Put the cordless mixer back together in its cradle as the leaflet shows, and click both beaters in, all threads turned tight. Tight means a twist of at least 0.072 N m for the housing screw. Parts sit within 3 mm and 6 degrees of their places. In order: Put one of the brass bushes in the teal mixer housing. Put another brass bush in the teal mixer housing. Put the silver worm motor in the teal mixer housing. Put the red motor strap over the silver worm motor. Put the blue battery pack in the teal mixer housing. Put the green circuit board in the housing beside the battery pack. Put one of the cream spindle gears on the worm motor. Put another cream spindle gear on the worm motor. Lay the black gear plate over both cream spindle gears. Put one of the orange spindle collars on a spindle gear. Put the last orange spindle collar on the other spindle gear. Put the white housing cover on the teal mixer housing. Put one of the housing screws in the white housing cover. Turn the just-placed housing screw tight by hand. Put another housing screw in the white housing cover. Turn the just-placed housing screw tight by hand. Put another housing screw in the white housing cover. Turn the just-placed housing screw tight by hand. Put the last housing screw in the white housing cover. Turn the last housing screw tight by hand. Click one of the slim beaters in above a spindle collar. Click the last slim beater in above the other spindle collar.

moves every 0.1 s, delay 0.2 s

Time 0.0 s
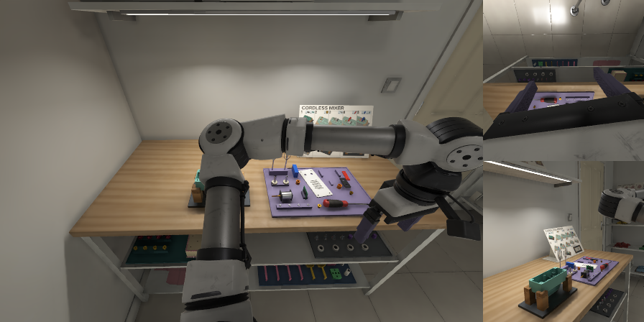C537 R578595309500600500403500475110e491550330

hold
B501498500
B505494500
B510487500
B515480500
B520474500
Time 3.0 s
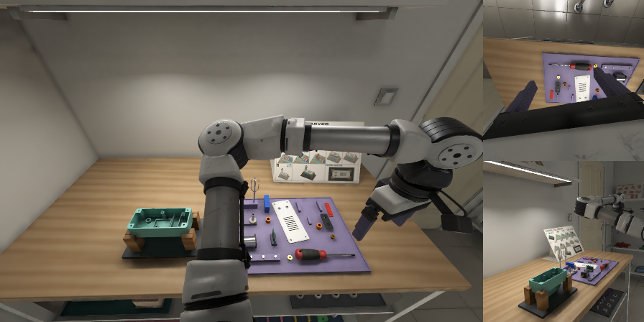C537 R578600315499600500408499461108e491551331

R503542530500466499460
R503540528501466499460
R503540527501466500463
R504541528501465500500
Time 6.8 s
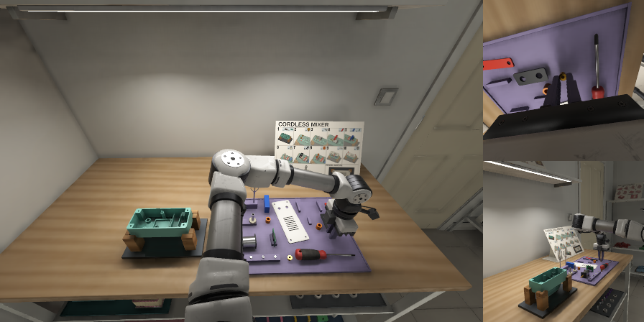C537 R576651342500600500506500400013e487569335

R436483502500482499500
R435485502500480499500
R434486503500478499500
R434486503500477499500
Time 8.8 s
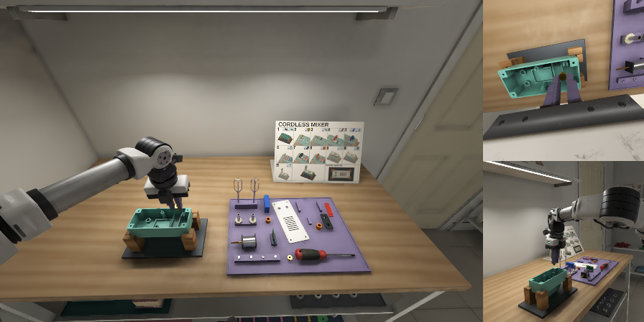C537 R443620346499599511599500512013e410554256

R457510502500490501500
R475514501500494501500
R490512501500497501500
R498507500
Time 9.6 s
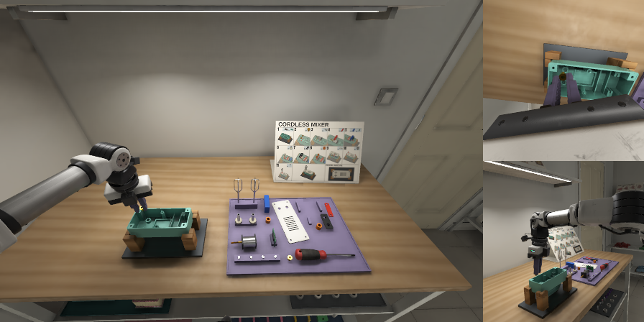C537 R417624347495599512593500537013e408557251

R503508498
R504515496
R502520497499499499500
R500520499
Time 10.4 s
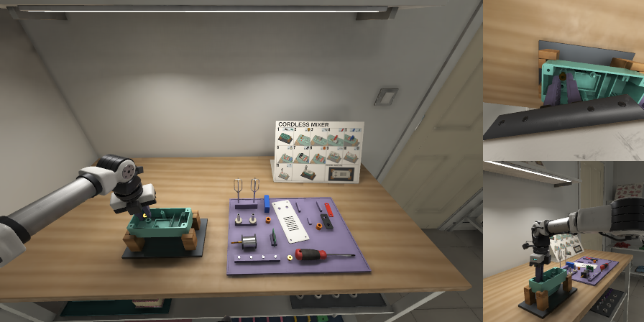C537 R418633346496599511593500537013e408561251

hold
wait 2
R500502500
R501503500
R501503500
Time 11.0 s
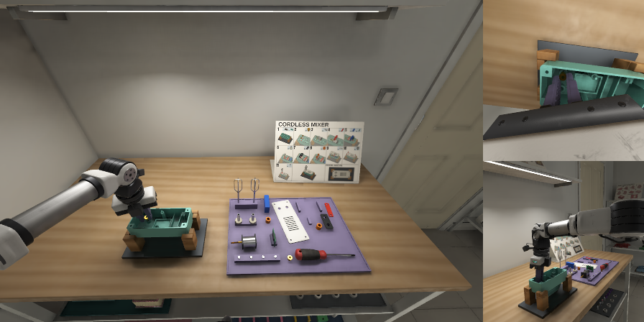C537 R418635346496599511593500537013e407562251

R500502500
R500501499
R500501499499500500500
R500501500498500499500
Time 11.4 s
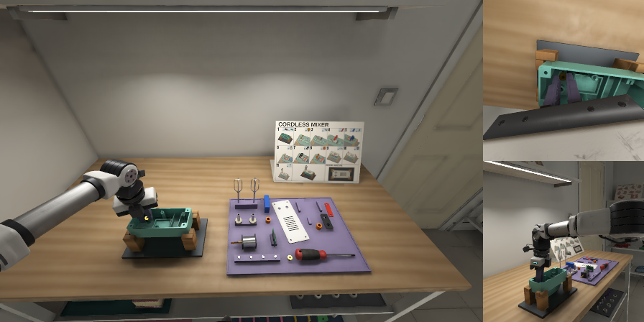C537 R418636346496599511593500537013e407562251

R500501500496500498500
R500502500493500498500
R500502501493500498500
R500503501494500498500
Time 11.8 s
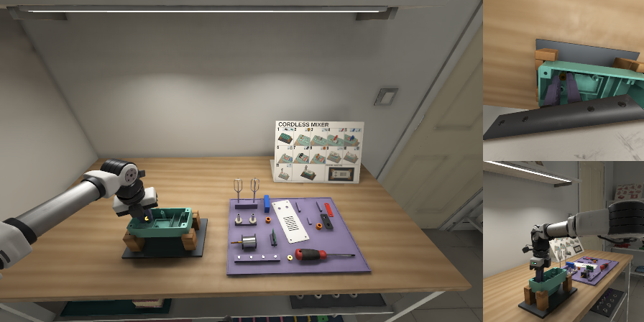C537 R418636345497600508593500537013e407563253

R500504501
R500504500
R500503500
hold
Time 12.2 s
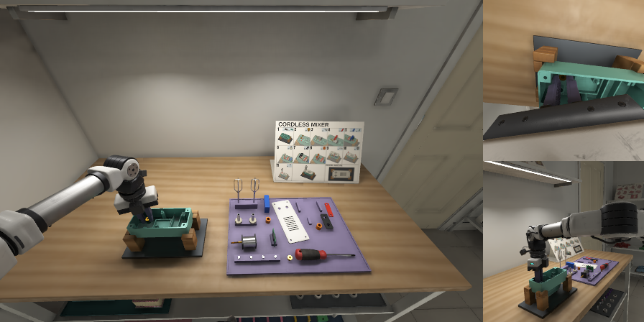C537 R418638346500600500593500537013e408563258

R500501500
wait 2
R500501500499500499510
R500501500499500499506
R500501500500500500500
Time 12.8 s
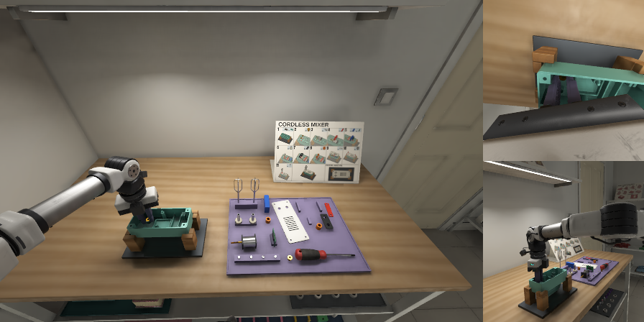C537 R418638346500600499593500537013e408563258

hold
hold
hold
R500494500
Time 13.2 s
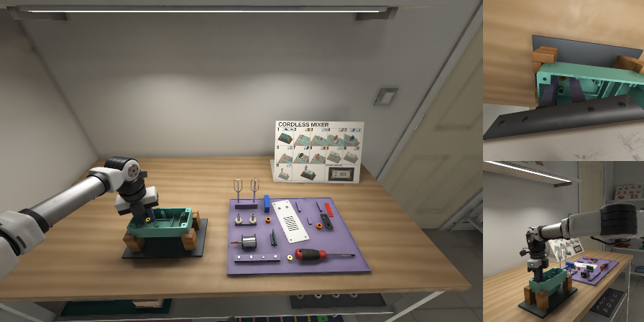C537 R418638346500600499593500537019e408564258

R500483500
R500474500
R500472500
R500479500
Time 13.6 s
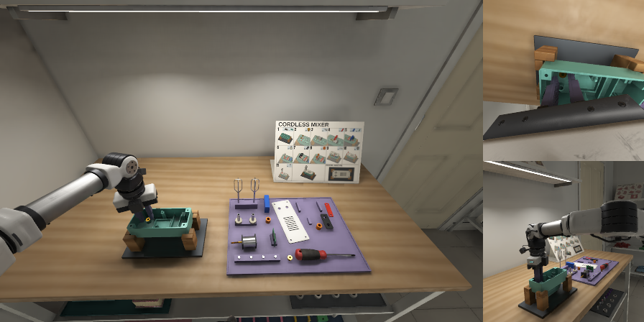C537 R418634346500600500593500537019e408562258

R500490500
hold
hold
hold
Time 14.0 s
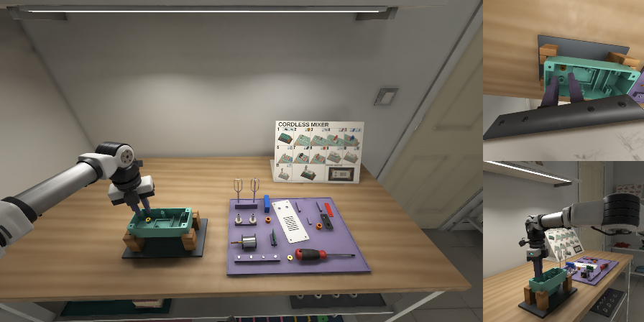C537 R418627346500600500593500537019e409558257

R506492499500502500508
R515484497500506500500
R534484494500511500500
R551491491500516500500
R561499489500521500500
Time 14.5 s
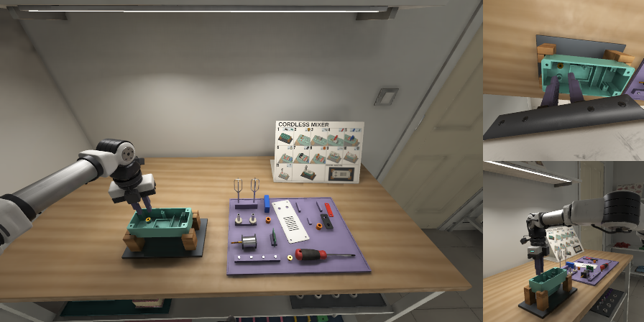C537 R421623345500600500594500533019e409556256

R563505488500523500500
R564509488499525500500e501504516
R564511488499527500500e502507523
R565512488499529499500
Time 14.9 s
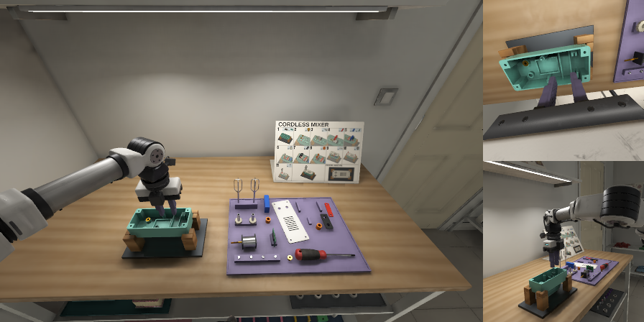C537 R448622340499600500600501502027e411554260

R565512488500530499500
R564512488500530499500
R564513488500530500500
R564513488500530500500
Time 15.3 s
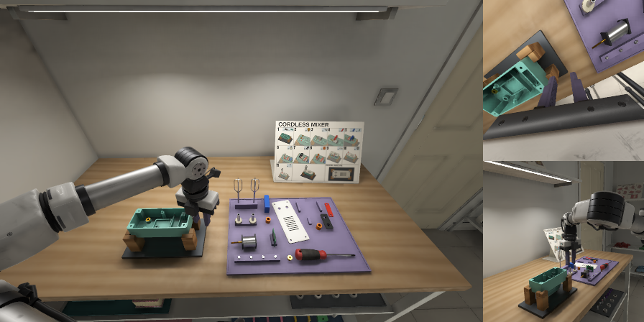C537 R472627336499600500594500465027e412556270

R564512488500529499500
R564512488500528499500
R564513488500527500500
R564516488499525500500
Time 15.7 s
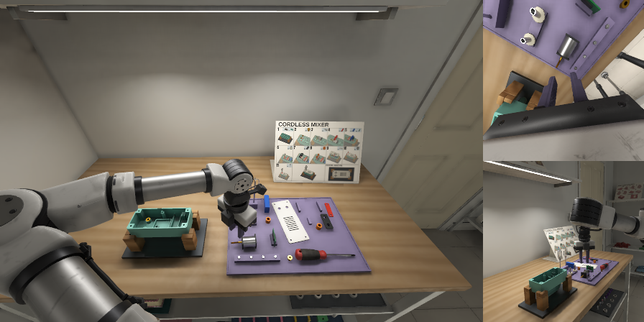C537 R502632330499600500566500425027e424558296

R562518489499524499500
R556523489500521499500e546518543
R547526491501517499500e544521535
R531524494500511500500
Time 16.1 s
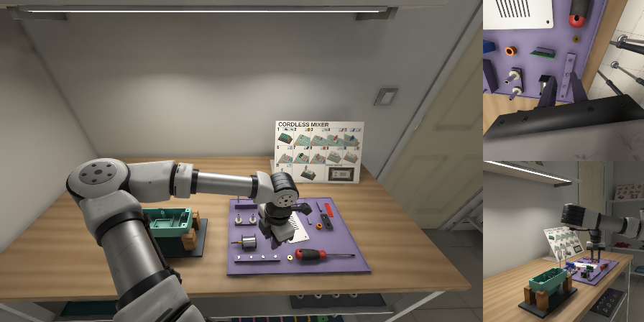C537 R525639326499600499538500408027e439561313

R516519498500506500500
R505511499
hold
hold
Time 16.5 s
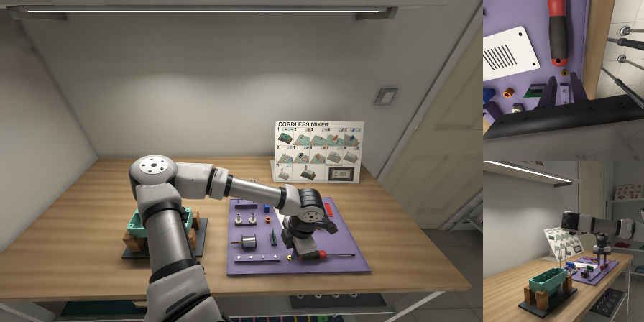C537 R540649323499600500520500402027e453569324

hold
R500507501500500499500
R500513500
R501514500
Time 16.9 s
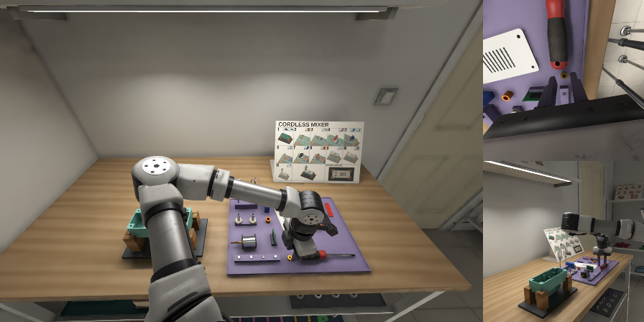C537 R540649323499600500520500402027e453569324

R501510500
hold
hold
hold
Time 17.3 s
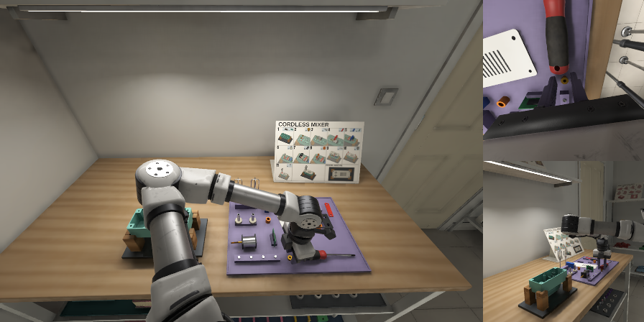C537 R540654323500600500520500402027e453572325

hold
R500501500500500500473
hold
R500500500
hold
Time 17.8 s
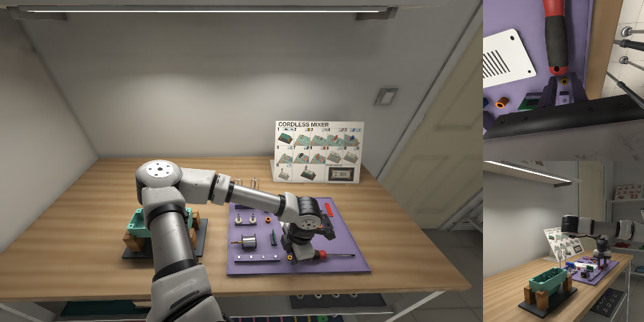C537 R540655323500600500520500402027e453572325

hold
hold
hold
hold
